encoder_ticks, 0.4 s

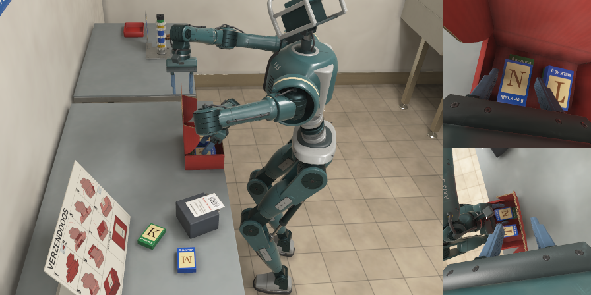R joints 95 -10 -66 57 94 -99 -35, 456 153 1115, -10 29 -95, 96 27 -2, 50. L joints 91 36 -121 135 42 -85 124, 368 152 868, 49 14 -86, 26 -96 0, 68. Torso joints 393. Base. Camera 88 1573 1985, 12 -78 -61, -98 -18 4
3132,1931,1295,2700,3114,925,1645,50,3086,2458,676,3586,2527,1082,3464,68,393,0,0,2048

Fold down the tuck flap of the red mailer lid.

3132,1931,1295,2701,3114,926,1646,50,3177,2705,741,3669,2718,1258,3270,62,393,0,0,2048
